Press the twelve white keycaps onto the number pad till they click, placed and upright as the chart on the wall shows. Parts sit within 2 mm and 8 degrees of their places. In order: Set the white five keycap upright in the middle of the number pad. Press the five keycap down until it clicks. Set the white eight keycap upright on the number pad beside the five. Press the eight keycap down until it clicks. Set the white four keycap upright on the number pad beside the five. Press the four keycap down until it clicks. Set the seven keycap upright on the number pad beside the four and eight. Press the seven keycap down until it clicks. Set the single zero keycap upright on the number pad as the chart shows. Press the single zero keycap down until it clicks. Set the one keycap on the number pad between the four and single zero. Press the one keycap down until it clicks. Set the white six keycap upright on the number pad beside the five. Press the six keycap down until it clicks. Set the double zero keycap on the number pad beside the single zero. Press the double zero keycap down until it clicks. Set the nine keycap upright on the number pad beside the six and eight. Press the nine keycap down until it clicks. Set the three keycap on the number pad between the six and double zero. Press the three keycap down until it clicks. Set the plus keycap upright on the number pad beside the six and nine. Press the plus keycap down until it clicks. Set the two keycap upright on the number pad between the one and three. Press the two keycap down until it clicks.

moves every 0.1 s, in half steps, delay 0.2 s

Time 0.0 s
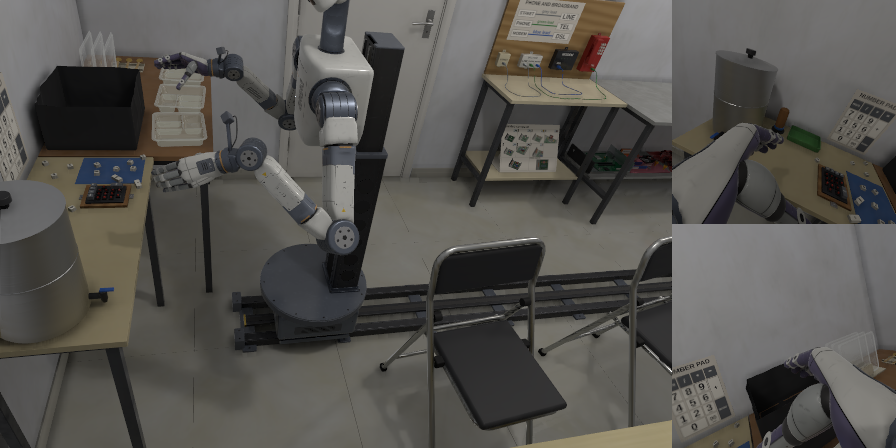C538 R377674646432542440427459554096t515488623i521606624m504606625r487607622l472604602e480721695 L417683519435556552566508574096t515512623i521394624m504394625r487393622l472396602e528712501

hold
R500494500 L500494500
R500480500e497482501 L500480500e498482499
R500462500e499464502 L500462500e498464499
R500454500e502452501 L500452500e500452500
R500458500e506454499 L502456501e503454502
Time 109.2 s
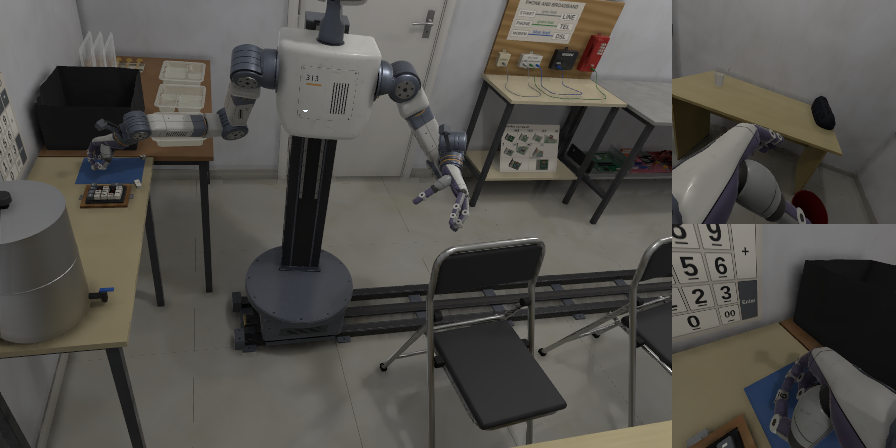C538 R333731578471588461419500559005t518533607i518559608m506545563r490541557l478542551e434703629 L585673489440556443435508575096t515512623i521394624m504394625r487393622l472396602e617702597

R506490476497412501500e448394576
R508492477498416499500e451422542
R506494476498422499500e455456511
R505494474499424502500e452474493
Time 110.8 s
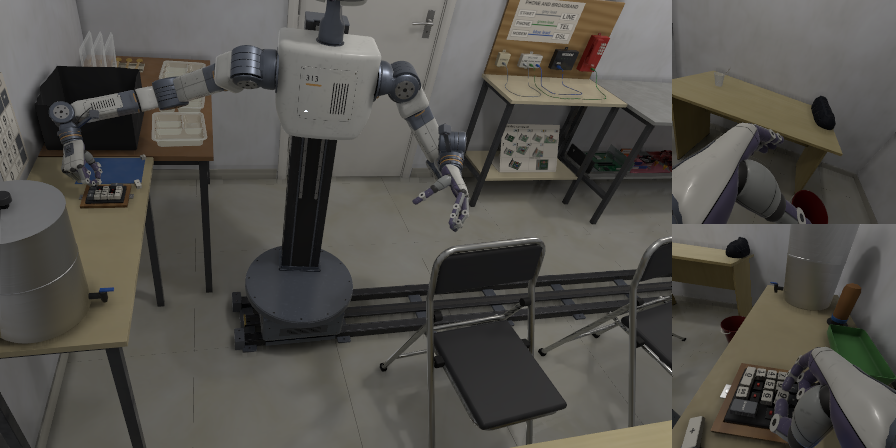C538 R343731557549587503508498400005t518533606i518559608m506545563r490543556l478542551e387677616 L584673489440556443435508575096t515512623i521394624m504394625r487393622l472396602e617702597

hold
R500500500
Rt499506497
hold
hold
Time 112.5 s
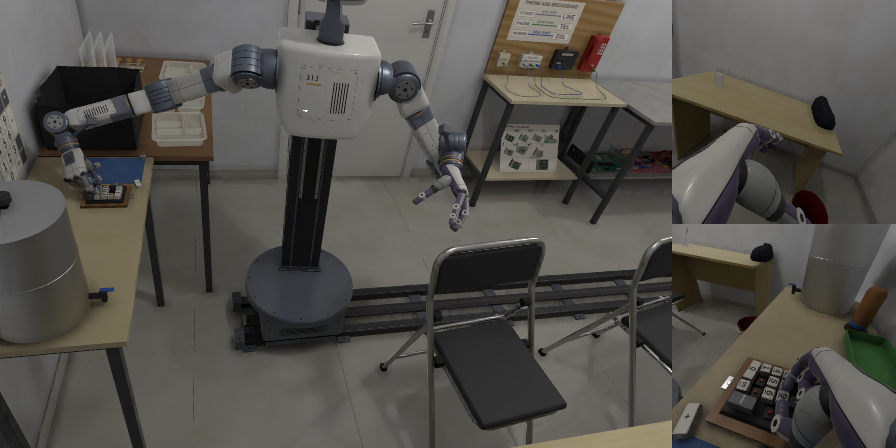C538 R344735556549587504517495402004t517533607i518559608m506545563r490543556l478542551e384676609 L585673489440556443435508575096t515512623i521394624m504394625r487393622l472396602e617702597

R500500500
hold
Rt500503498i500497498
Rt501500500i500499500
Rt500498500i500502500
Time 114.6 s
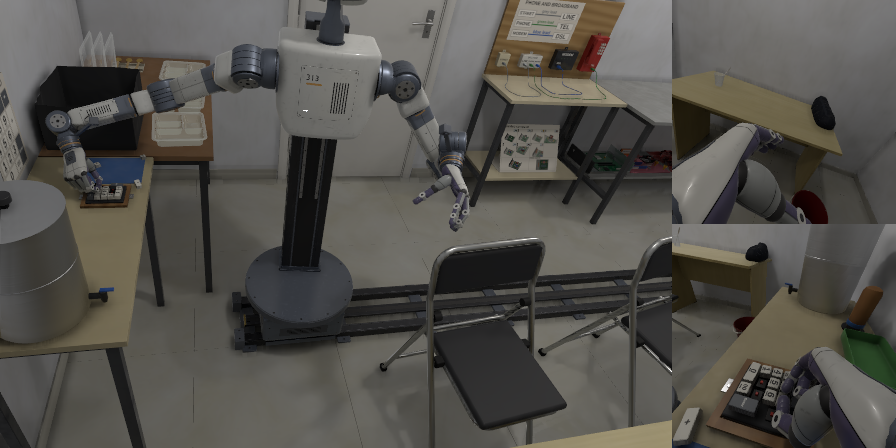C538 R344735556549587503515495401000t518537605i519556608m507544574r490540566l478539559e385676610 L585673490440556443435508575096t515512623i521394624m504394625r487393622l472396602e617702597

Rt500503499i501494498m500500497r500500497l501501497
Rm500500497
Rm500500497r500500497l501500497
Rm500500497r500500497l500500498
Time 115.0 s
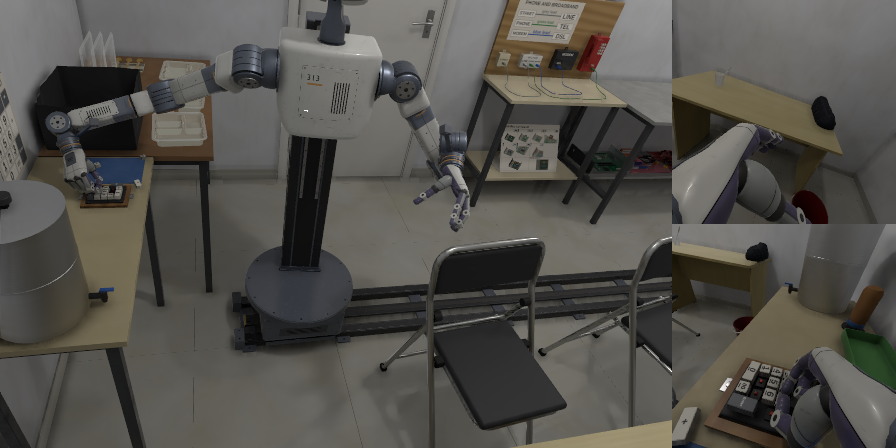C538 R344736556548587503515495401000t519537603i519553605m507544573r490540565l479540558e385677609 L585673490440556443435507575096t515512623i521394624m504394625r487393622l472396602e617702597

R501510503i500499500r500500498
R501498503t498498502i499505501m500500501r500500501l500500501
R502488504501506498500t498494503i498511502r500501503l500499504
R502482508500514500500t498491504i498512502r500500504
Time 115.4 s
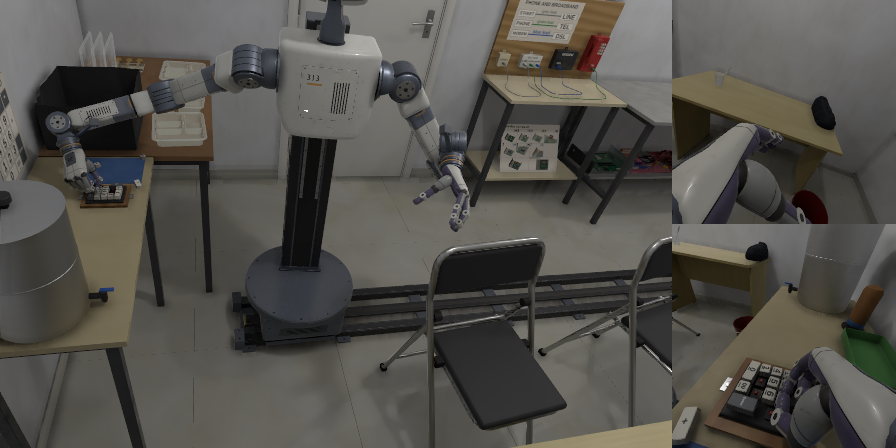C538 R344736556548587503515495401000t520538603i520551605m507544569r490540561l479540555e385677609 L585673490440556443435507575096t515512623i521394624m504394625r487393622l472396602e617702597

R505480518500530500500i499508502m500500502r500500502
R507482533500554500500t499496501m500500502r500500502l500500501e558514591
R508484543500574500500e584518612
R509486549500584500500t500500499m500500502e605520614
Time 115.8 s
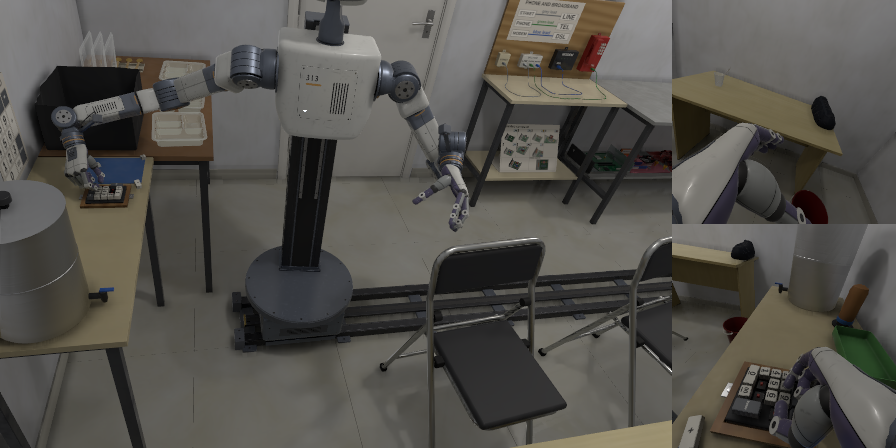C538 R345733558549587497502496400008t518530607i518564608m507544571r491540565l479539559e388677616 L585673489440556443435508575096t515512623i521394624m504394625r487393622l472396602e617702597

R510488550500586500500e623538590
R512492551500588500500e631540574
R514496548500588500500
R514496548500588500500
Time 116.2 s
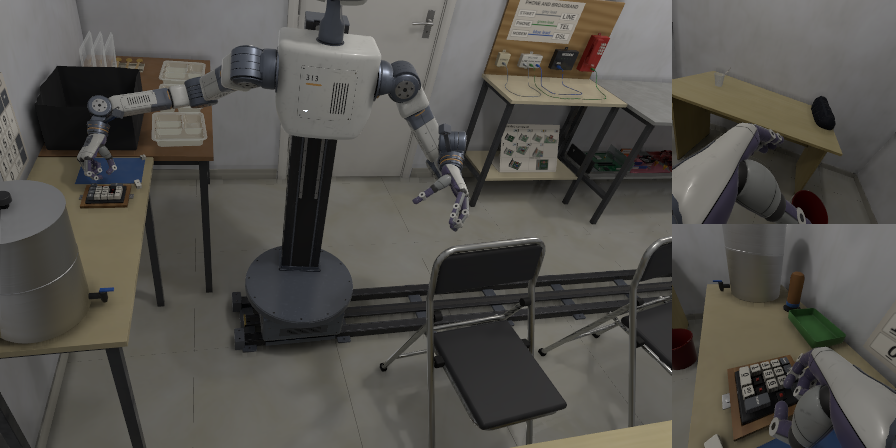C538 R346730566539588472448496415009t517530606i518564608m507544574r490541566l479539559e407682636 L585673490440556443435508575096t515512623i521394624m504394625r487393622l472396602e617702597

R513496546500588500500
R515498546500588500500e611522520
R515498543501588498500e607540494
R515500543501588498500e595540483
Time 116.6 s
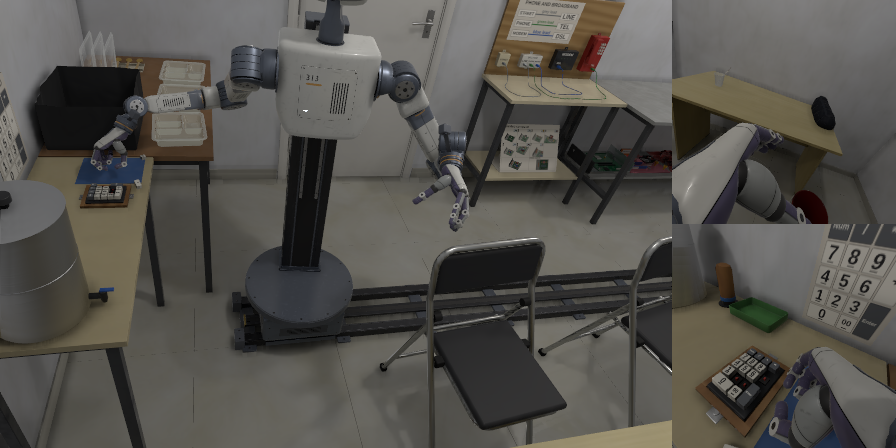C538 R348729575517588455409497459009t517530606i518564608m507544574r490541566l479539559e430685648 L585673490440556443435508575096t515512623i521394624m504394625r487393622l472396602e617702597

R515502543501590498500e574532482
R516504541499588497500e558528478
R514502540499588497500e536528474
R513504539501588498500e513522477
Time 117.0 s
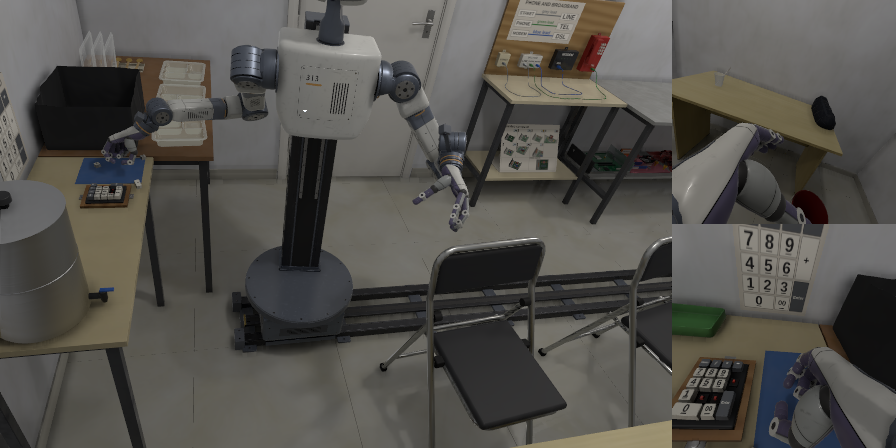C538 R350729584489588454402497518009t517530606i518564608m507544574r490541566l479539559e449692646 L585673489440556443435508575096t515512623i521394624m504394625r487393622l472396602e617702597

R513506539501590498500e485516483
R513506539501590498500e459510490
R513506539501590498500e441510485
R510508540502590497500e443530460
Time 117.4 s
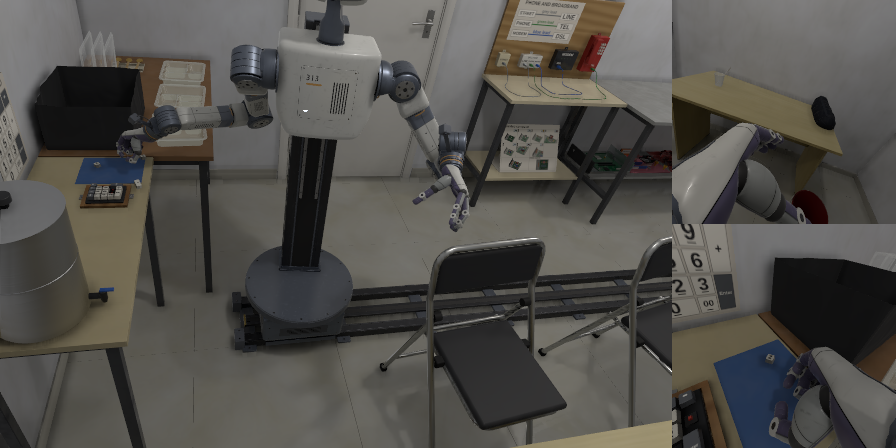C538 R352729592465588467428498570009t517530606i518564608m507544574r490541566l479539559e453696642 L585673489440556443435508575096t515512623i521394624m504394625r487393622l472396602e617702597

R510508540501590496500e452548430
R509510537501590496500
R510510533501584496500
R509510527501572496500
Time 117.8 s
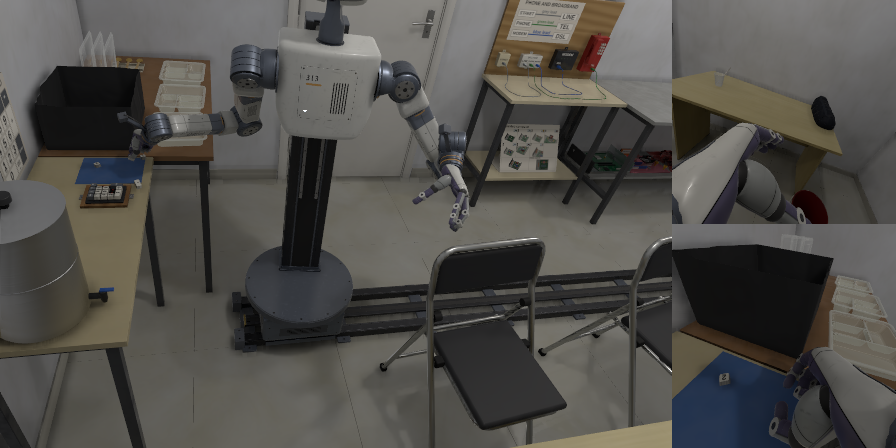C538 R354730601453588491480499598009t517530606i518564608m507544574r490541566l479539559e444701635 L584673489440556443435508575096t515512623i521394624m504394625r487393622l472396602e617702597

R505508525499562497500e485548395
R502510525499560497500e498558350
R506514528499570497500e492552311
R509520527499576497500e472528319
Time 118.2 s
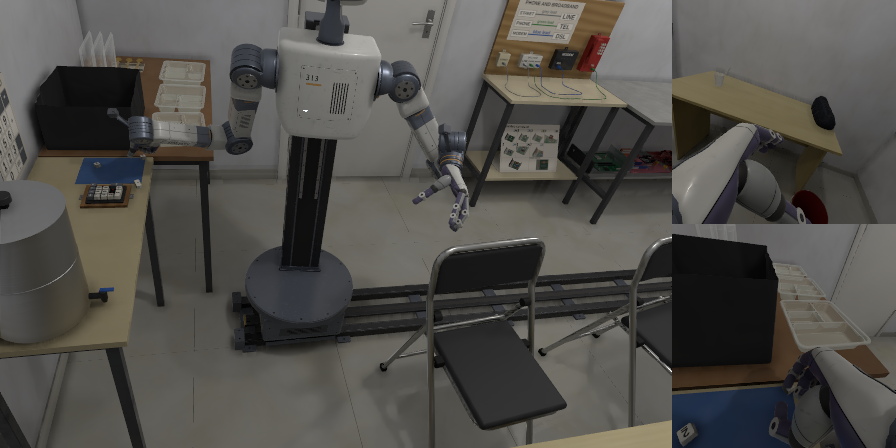C538 R355731607453588511522500598009t517530606i518564608m507544574r490541566l479539559e439710619 L584673489440556443435508575096t515512623i521394624m504394625r487393622l472396602e617702597

R508526524499566497500e463506363
R503528517499546497500e468496417
R502518508501524498500e480494461
hold
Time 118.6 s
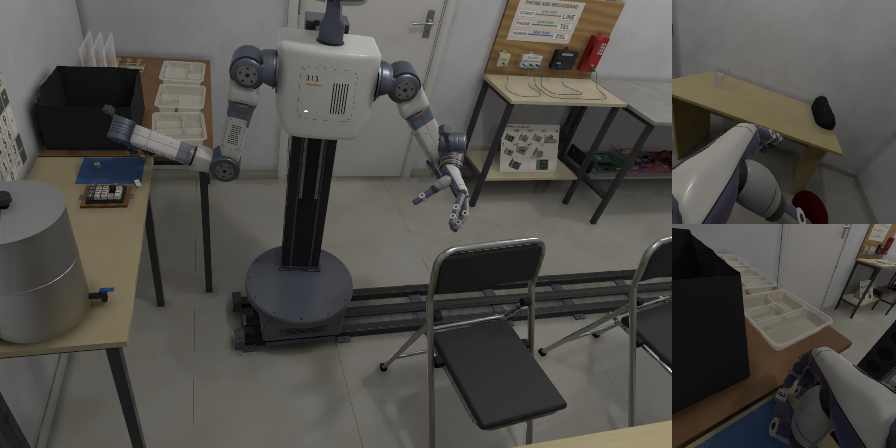C538 R356735614465589530566501575009t517530606i518564608m507544574r490541566l479539559e436717586 L584673489440556443435508575096t515512623i521394624m504394625r487393622l472396602e617702597

hold
hold
R503512507e506502487
R507522512e512502474
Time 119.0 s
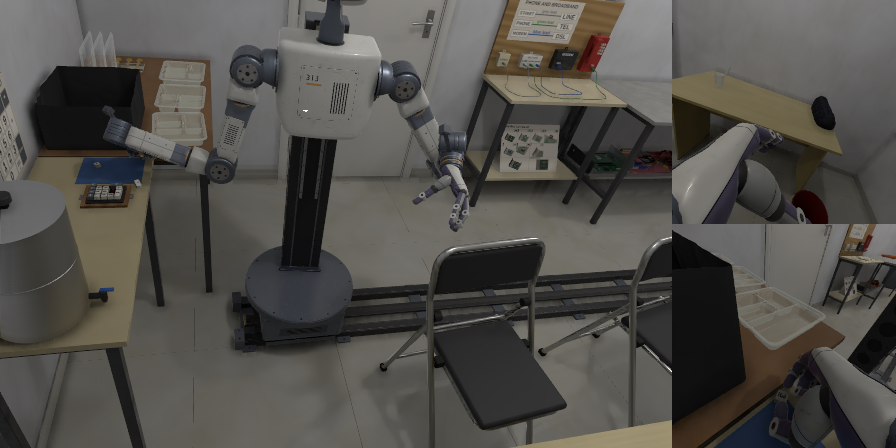C538 R357737614467589533571500570009t517530606i518564608m507544574r490541566l479539559e434717581 L585673489440556443435508575096t515512623i521394624m504394625r487393622l472396602e617702597

R508524510e513502470
R505516503e506500476
hold
hold
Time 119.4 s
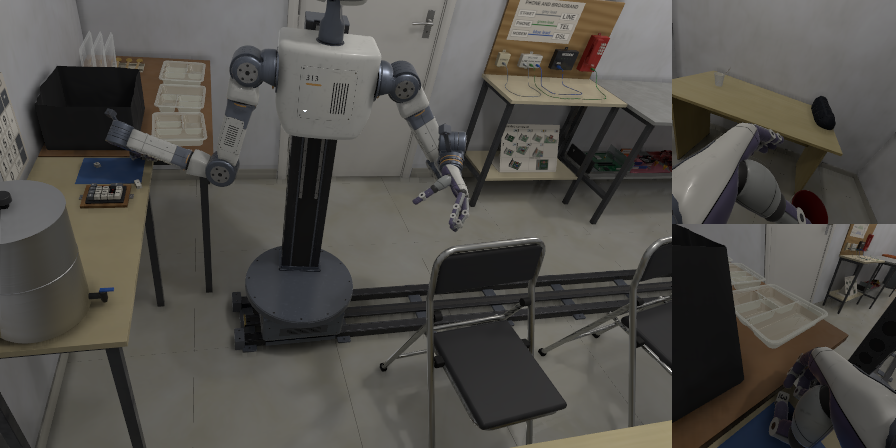C538 R358740616467589533571500570009t517530606i518564608m507544574r490541566l479539559e435717578 L585673489440556443435508575096t515512623i521394624m504394625r487393622l472396602e617702597

hold
R500500500t500505500i500495500
hold
Ri500495500
Rt500499500i500499499
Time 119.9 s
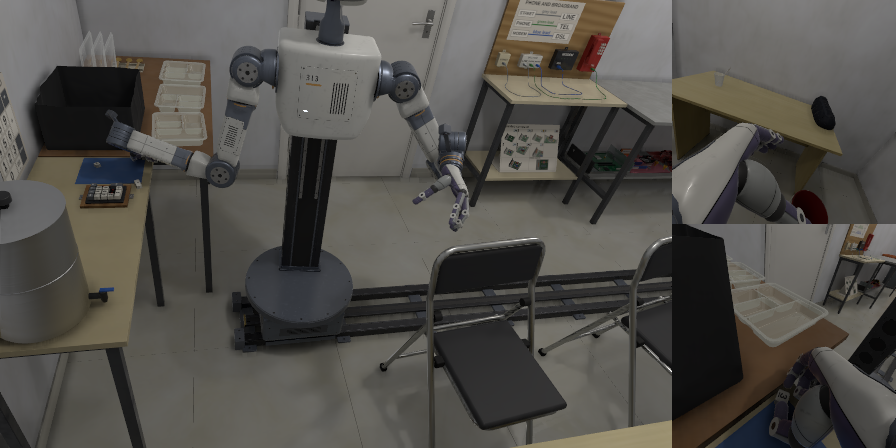C538 R358741616467589533571500571008t517531606i518563608m507544574r490541566l479539559e436717576 L585673489440556443435508575096t515512623i521394624m504394625r487393622l472396602e617702597

Rt500500499i500497498
Rt501503498i501495497m500500497r500500497l500501498
Rt501505497i501494497l501500497
Rm500500497l501501497
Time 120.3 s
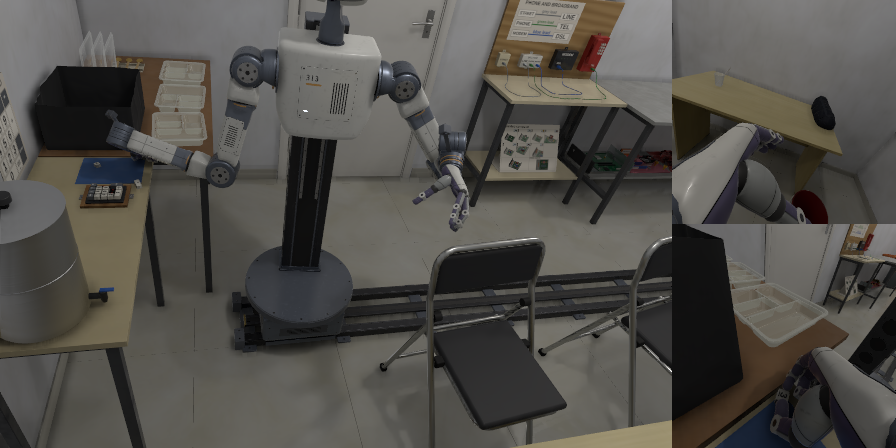C538 R358741616467589533571500571004t517532606i518560608m507544574r490541566l479539559e436717576 L585673489440556443435508575096t515512623i521394624m504394625r487393622l472396602e617702597

Rt500506497i501493497m500500497r499500497l501501498
Rm500500497l501501498
Rm500500497r500500497l500500498
Rm500500497r500500497l500500498
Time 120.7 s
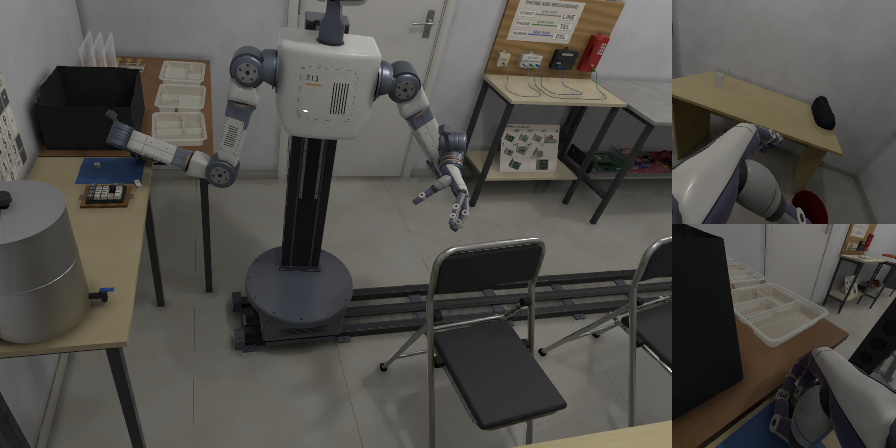C538 R358741616467589533571500571004t518533606i518560608m507544570r490541562l479540556e436717576 L585673489440556443435508575096t515512623i521394624m504394625r487393622l472396602e617702597

R500496500
R499488497500496500500m500500497r500501497l500501498e502498489
R500480493500484500500e514500478
R501472484500464500500e535502468
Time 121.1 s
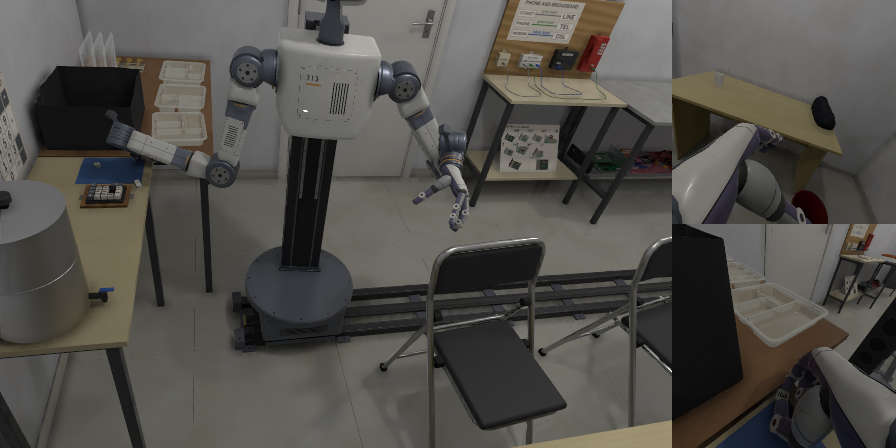C538 R358741616467589533571500571004t518533606i518560608m507544566r490541559l479540554e436717576 L585673489440556443435508575096t515512623i521394624m504394625r487393622l472396602e617702597

R501468477500444500500m500501498r500501499l500501498e557504461
R500470471500428500500e574506479
R498476467500418500500e583508504
R499482466502414501500r499501499e583504502
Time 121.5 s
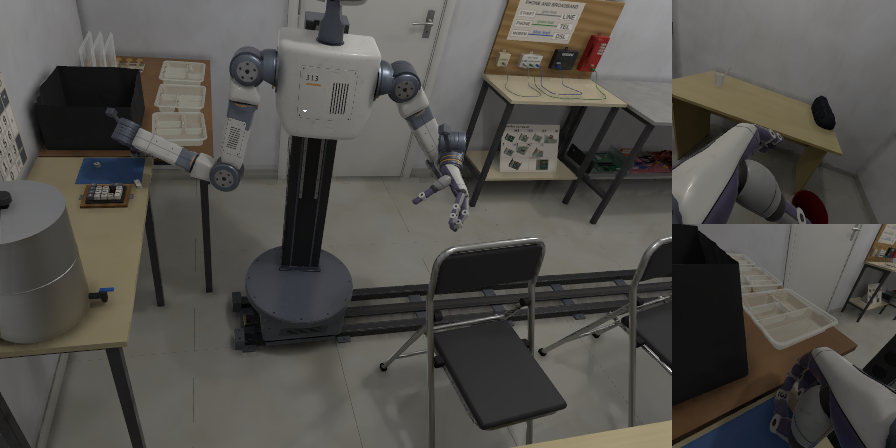C538 R358736613461589525554500584004t518533606i518560608m507544564r490542557l478541552e442717570 L584673489440556443435508575096t515512623i521394624m504394625r487393622l472396602e617702597

R497484465502414501500e574496479
R497488465500414500500e560490467
R495488463500414500500e545490475
R494492465500414500500e529494488
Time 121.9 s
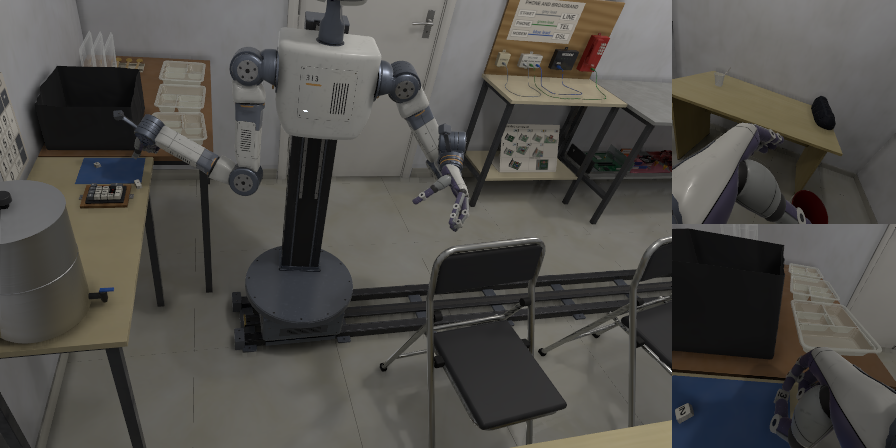C538 R357732605454589500500500600005t518533606i518560608m507545563r490543556l478542551e457718569 L585673490440556443435508575096t515512623i521394624m504394625r487393622l472396602e617702597

R493492467501416503500e513500502
R493494467499416502500e495504511
R493494464499416502500e477506516
R492494461500414500500e458506513
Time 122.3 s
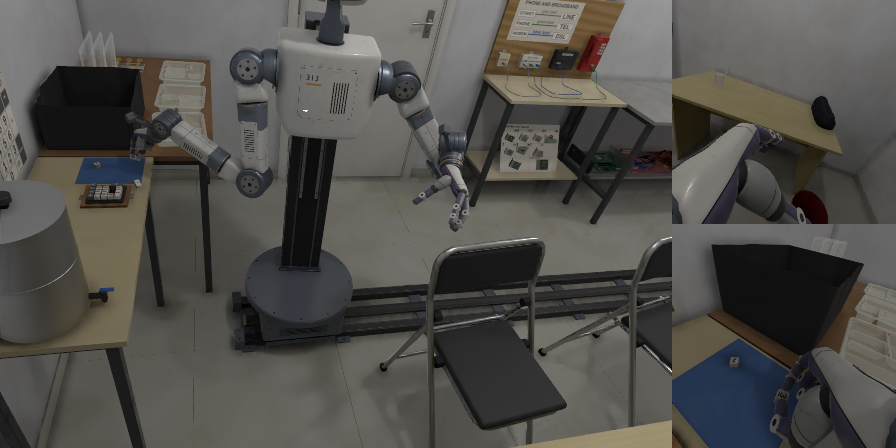C538 R356730597462589475445500584005t518533606i518560608m507545563r490543556l478542551e463716566 L585673489440556443435508575096t515512623i521394624m504394625r487393622l472396602e617702597

R490498460500412500500e439504510
R489498462500412500500e434506531
R490498460499412502500e438508565
R490498460500414500500e443508587
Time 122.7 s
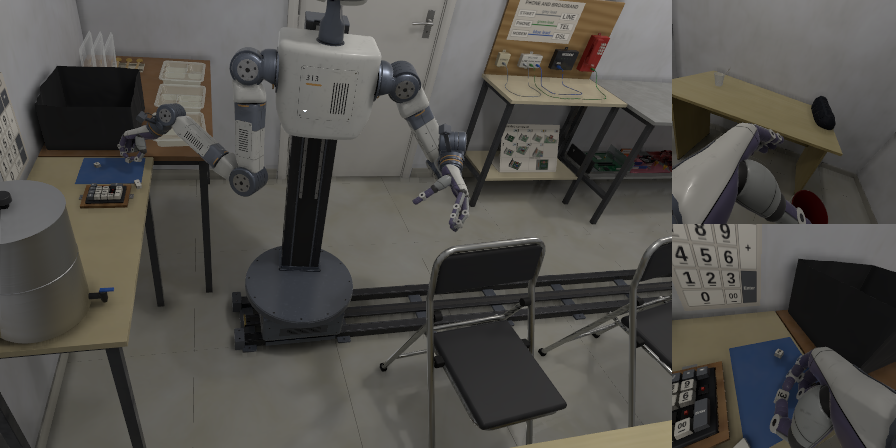C538 R355729589481589459409499541005t518533606i518560608m507545563r490543556l478542551e456717568 L585673489440556443435508575096t515512623i521394624m504394625r487393622l472396602e617702597

R491498458498414499500e437500588
R491500458498414499500e434492590
R492502457498414499500e430484585
R492504457501414498500e422478571
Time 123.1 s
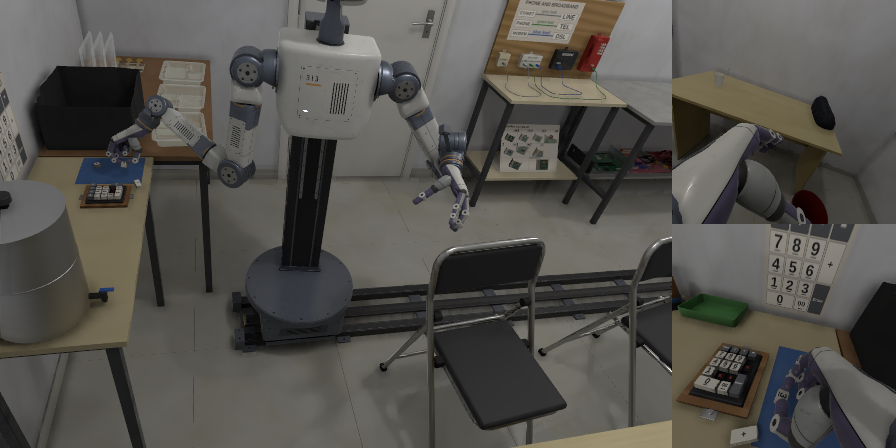C538 R354728581506589455401498484005t518533606i518560608m507545563r490543556l478542551e444719582 L585673489440556443435508576096t515512623i521394624m504394625r487393622l472396602e617702597

R492502454501414498500e417470572
R492502454500414500500e415458593
R494504455498414499500e412442605
R495506456499414497500e401424596
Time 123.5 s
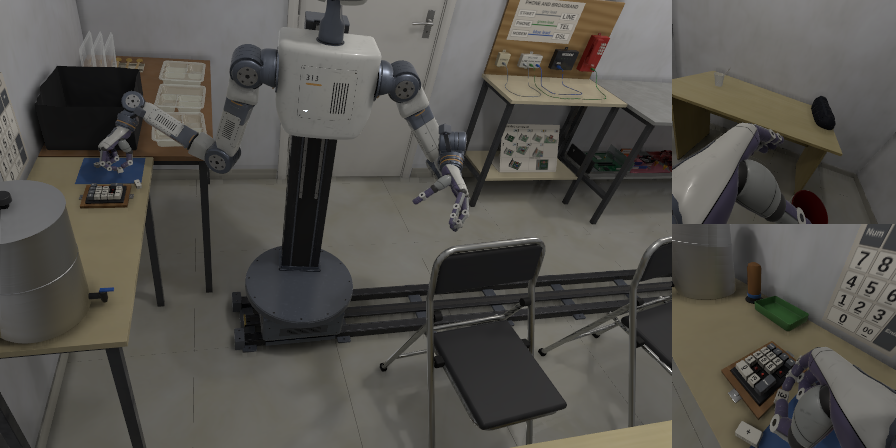C538 R354728573530589466426498432005t518533606i518560608m507545563r490543556l478542551e430715597 L585673489440556443435508575096t515512623i521394624m504394625r487393622l472396602e617702597

R496510455501414498500e391412572
R498514456501416498500e388408539
R499518458501424498500e397416507
R500520467501436498500e417434484
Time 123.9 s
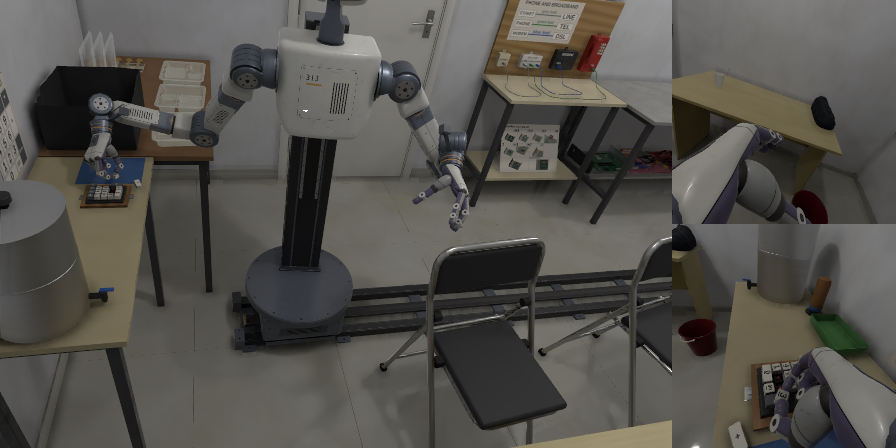C538 R353729565544589488477498403005t518533606i518560608m507545563r490543556l478542551e412701614 L585673490440556443435508576096t515512623i521394624m504394625r487393622l472396602e617702597

R500518478500456500500e446460477
hold
R498504499
hold
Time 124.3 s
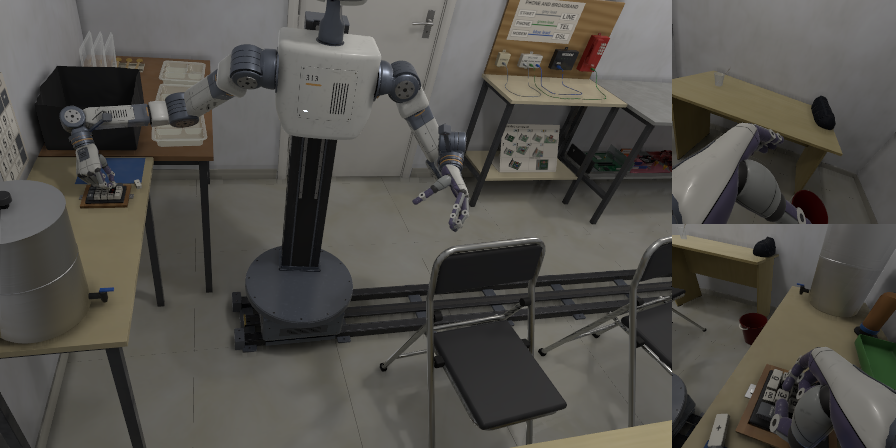C538 R353733559545589508521499402005t518533606i518560608m507545563r490543556l478542551e395688613 L584673489440556443435508575096t515512623i521394624m504394625r487393622l472396602e617702597

hold
R501506498
R501512498503502499500
R501514498
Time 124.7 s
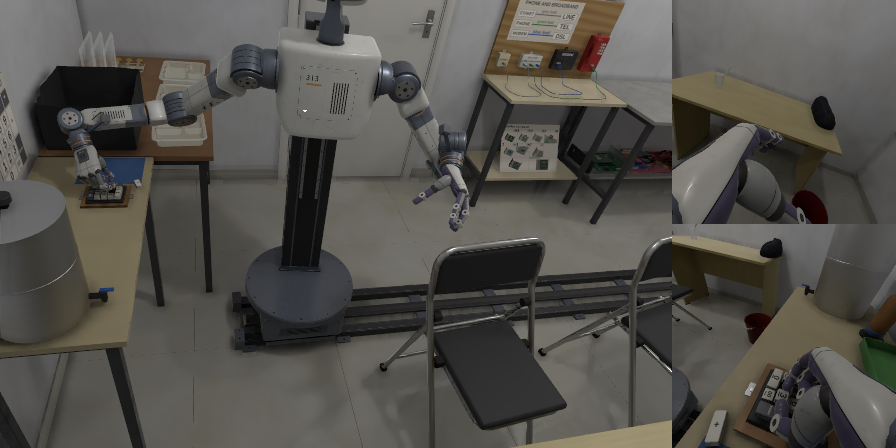C538 R353733558545589509523498403005t518533606i518560608m507545563r490543556l478542551e394688613 L585673489440556443435508575096t515512623i521394624m504394625r487393622l472396602e617702597

R500510500
R500506500502500501500
hold
hold
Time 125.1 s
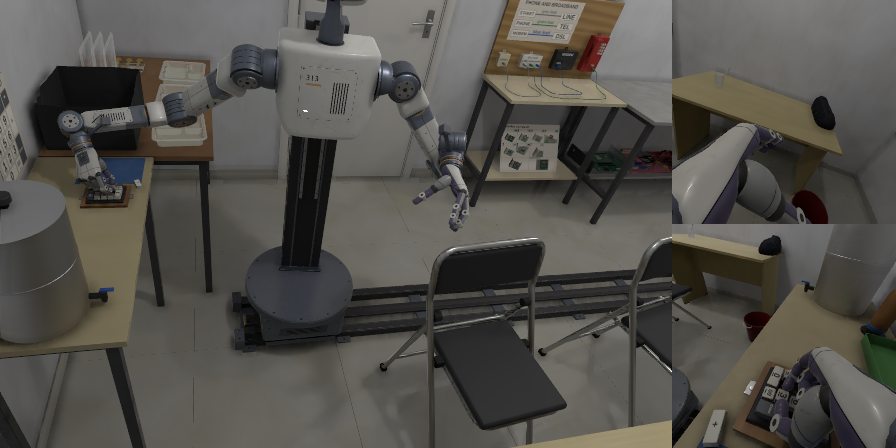C538 R353735558545589510522499402005t518533606i518560608m507545563r490543556l478542551e394688612 L585673489440556443435508575096t515512623i521394624m504394625r487393622l472396602e617702597

hold
Rt500503499i501497499
Rt499500500i500499500
R500500500t500498500i500502500
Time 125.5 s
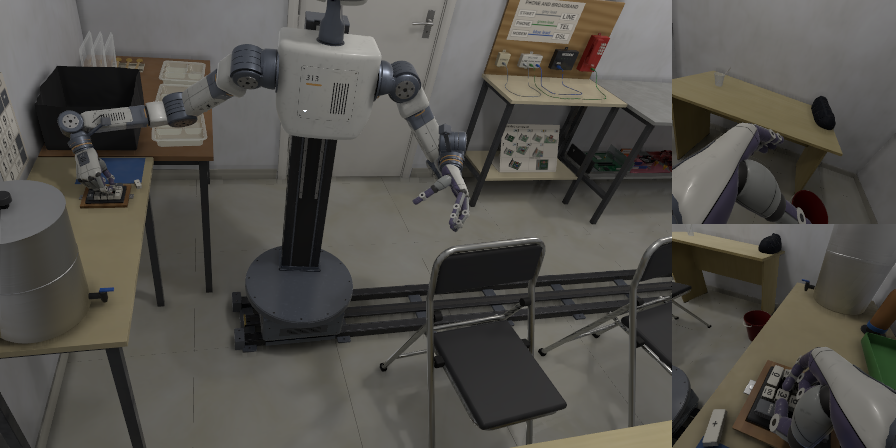C538 R353735558545589510522500402005t518533606i518560608m507545563r490543556l478542551e394688612 L585673489440556443435508575096t515512623i521394624m504394625r487393622l472396602e617702597

R500496500
R500494500
R500494500t500501500i500501500m500499503r500499502l500499502
Rm500499506r500499504l500499503
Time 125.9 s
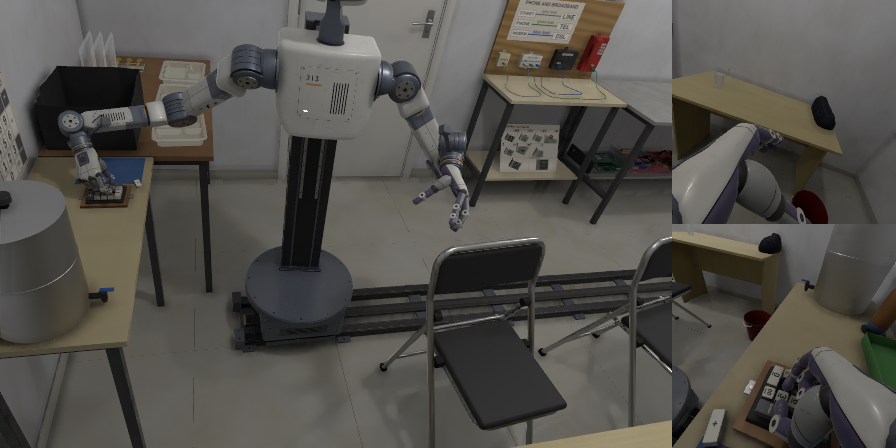C538 R353735558545589510522500402007t518531606i518561608m507545563r490543556l478542551e394688612 L585673489440556443435508575096t515512623i521394624m504394625r487393622l472396602e617702597

Rt499501500l501498506
Rm499500506r500499506l501499503
Rt499505500i500494499m499500507r500499507l501499506
R503502499
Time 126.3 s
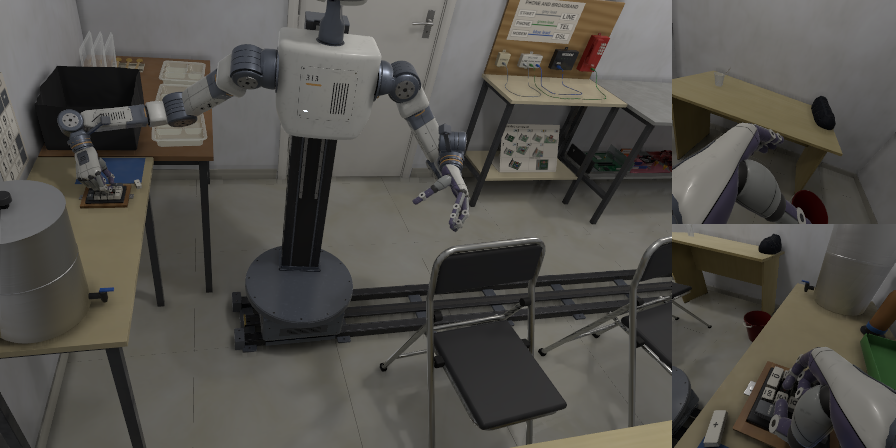C538 R353734558545589510522500402006t518532606i518562608m507544568r490542559l478541554e394688612 L585673489440556443435508575096t515512623i521394624m504394625r487393622l472396602e617702597

R506502499i501495500m500500503
R506508499i500498500
R503514499
R500520500t500501500
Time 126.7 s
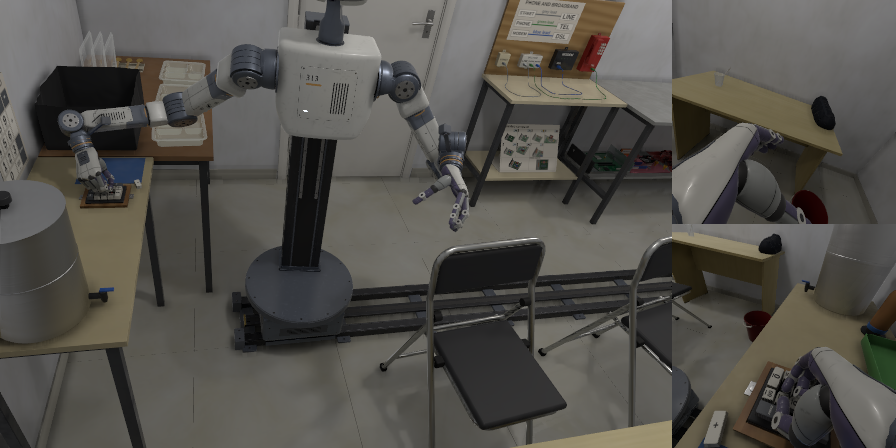C538 R353735558545589510522500402000t517536606i518557608m506543574r490541566l479539559e395688613 L585673489440556443435508575096t515512623i521394624m504394625r487393622l472396602e617702597

R502524501t500498500i500498499r500500499
Rt500501499i501496498m500500497r500500497l500500498
Rt500503499i501494498
R501518503501500498500m500500497r500500497l501500497
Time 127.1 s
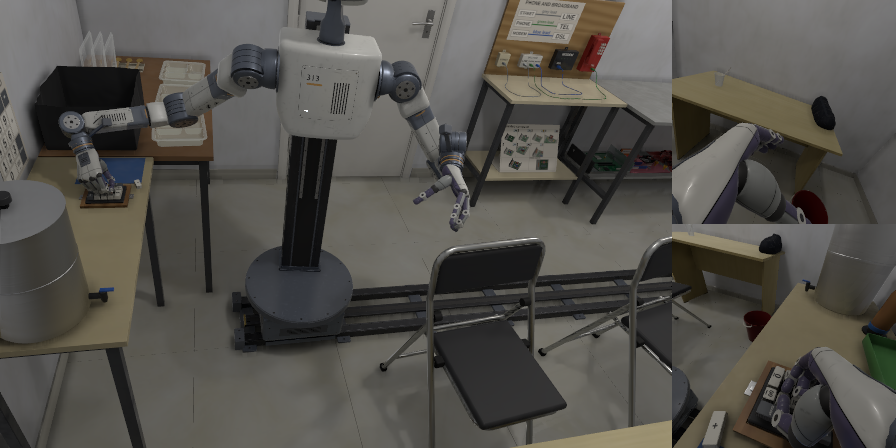C538 R354736558545589510522500402000t518537605i519556607m506543574r490541566l479539560e395689612 L585673490440556443435507575096t515512623i521394624m504394625r487393622l472396602e617702597

R501518503i500497500m500500497r500500497
Rm500500497l501501498
Rm500500497r500500497l500500498
R501510503t499500501i500501501r500500498
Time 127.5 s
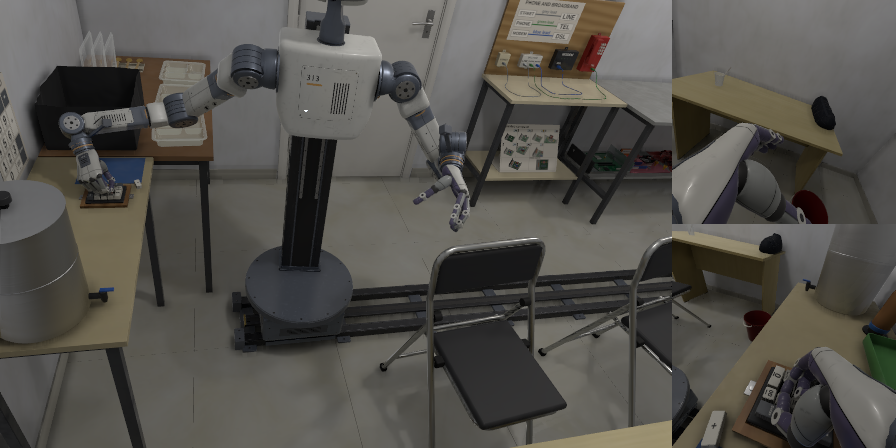C538 R354736558545589510522500402000t520539603i520552604m506543571r490541563l479540557e395689612 L585673490440556443435507575096t515512623i521394624m504394625r487393622l472396602e617702597

R501498503t498493504i499509503m500500502r500500501l501499501
R502488504t497485504i497518503r500499503l501499503
R504482505499498502500t497483503i497518503r500498503l500499503
R511478512498492506500t498485501i498514500m500500505r500499503
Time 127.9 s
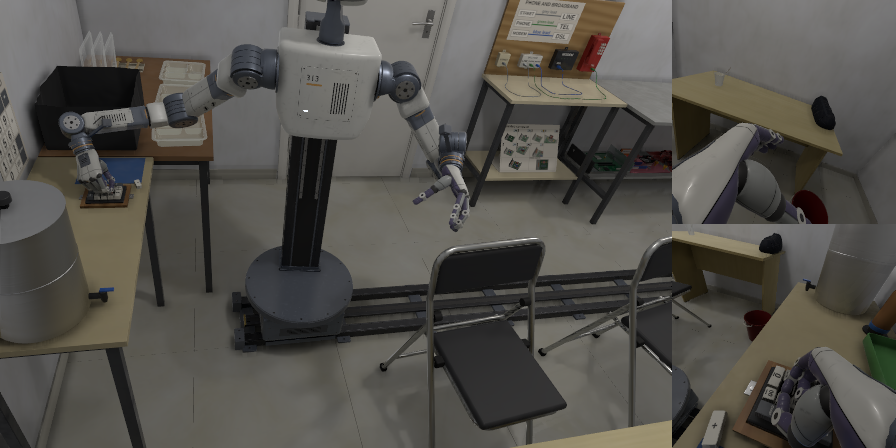C538 R354736558545589510522500402000t519537604i519556606m506543569r490540561l479539556e395689612 L585673489440556443435507575096t515512623i521394624m504394625r487393622l472396602e617702597

R516476523497486515500t499492500i499507500r500500502l500500502e515492539
R531480540496476528500t500497500e527482572
R547488560491464542500r500501501e552482596
R558500572488458547500r500501501
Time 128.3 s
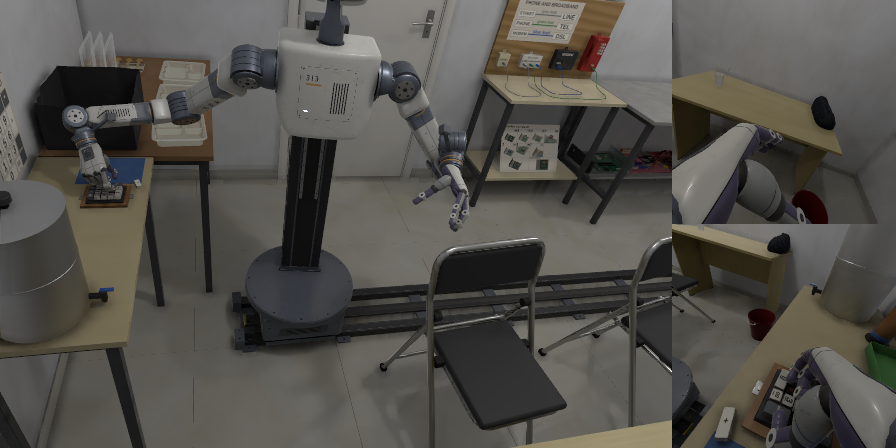C538 R355732560540591512527500404023t516520606i517573607m506543573r490539565l479539558e396688616 L585673489440556443435508575096t515512623i521394624m504394625r487393622l472396602e617702597

R557514571485460545500e589514575
R541526553488470533500e578520549
R524534530492482519500
R508526513497490508500
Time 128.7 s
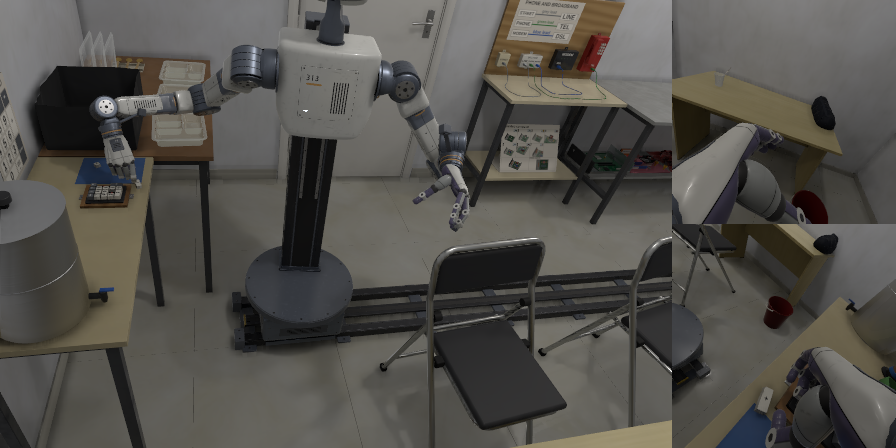C538 R365733574505599510551506414024t517520606i516574608m506543574r490540566l479539559e409687634 L585673490440556443435508575096t515512623i521394624m504394625r487393622l472396602e617702597

R502516504
hold
hold
hold
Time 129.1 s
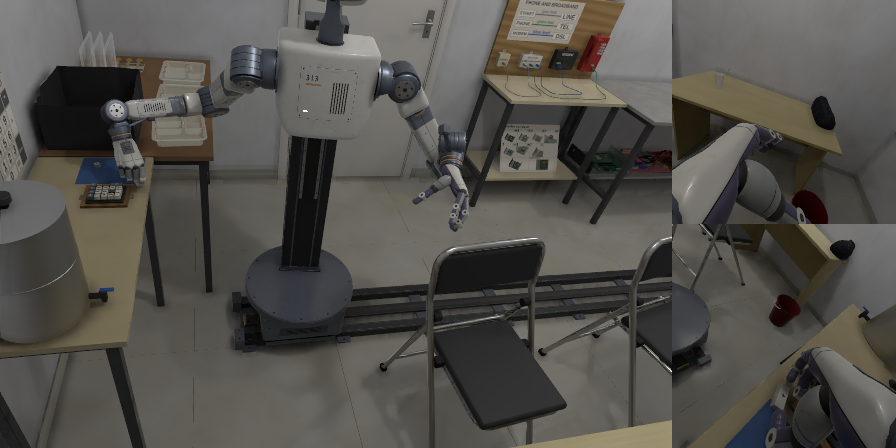C538 R367737577498600508556507418024t517520606i516574608m506543574r490540566l479539559e416689637 L584673489440556443435508575096t515512623i521394624m504394625r487393622l472396602e617702597

R497510491500502500500
R497520483
R497522483500502500500
R498516492
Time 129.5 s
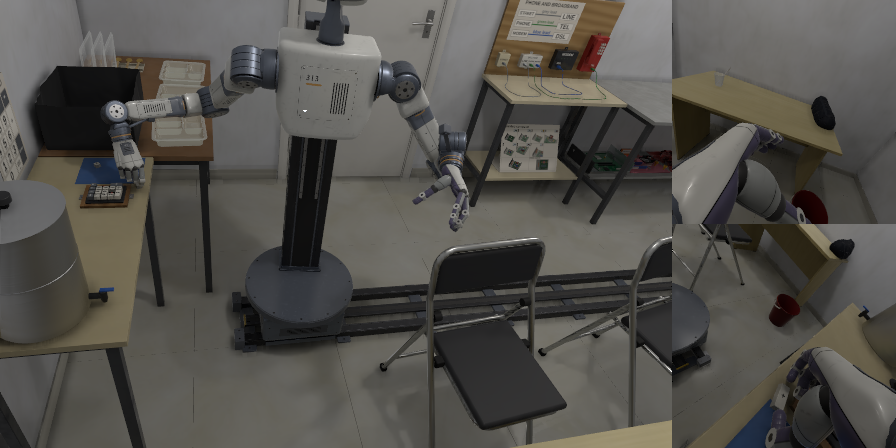C538 R366738576499600508556507417024t517520606i516574608m506543574r490540566l479539559e416689637 L585673489440556443435508575096t515512623i521394624m504394625r487393622l472396602e617702597

R498508499
hold
hold
hold
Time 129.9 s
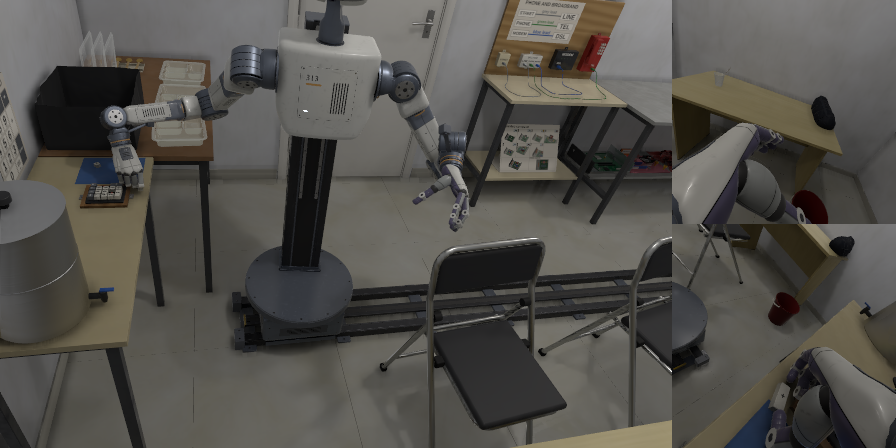C538 R366741574499600508555507417024t517520606i516574608m506543574r490540566l479539559e415691635 L585673489440556443435508575096t515512623i521394624m504394625r487393622l472396602e617702597

Rt500504500i500495500
hold
Rt501505500i501495500
Ri501495500
Rt500499500i500499500
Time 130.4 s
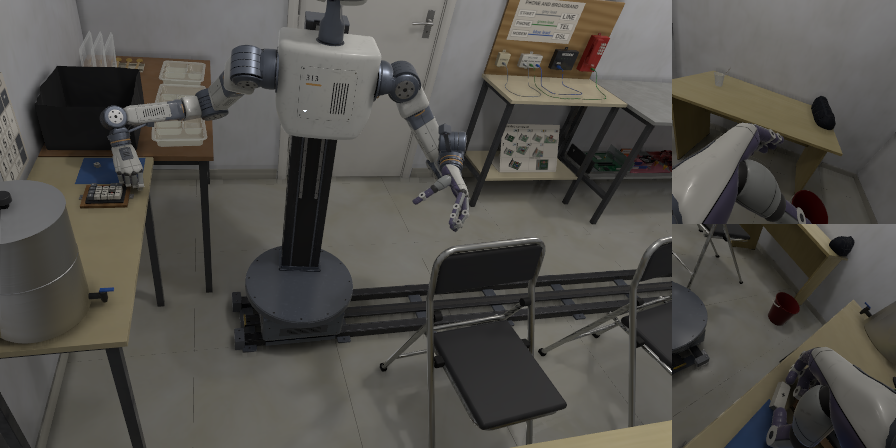C538 R366741574499600508555507417019t517523606i517570608m506543574r490540566l479539559e416691635 L585673489440556443435508575096t515512623i521394624m504394625r487393622l472396602e617702597

Rt500501499i500497499m500500499r500500499l500500499
R502502501t500504498i501495497m500500497r500500497l501500498
Rt500505498l501500497
Rt500506498i501493497m500500497r500500497
Rm500500497r500500497l501500497
Ri501492498m500500497r500500497
